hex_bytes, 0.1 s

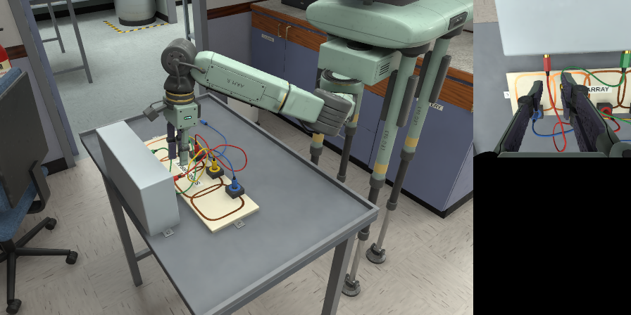R -149 529 746, -9 99 -8, -52 2 85, 28. Base. Camera 1531, -1 59 81, 100 2 0

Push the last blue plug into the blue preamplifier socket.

7668AE75D8068878CA8C4800800800
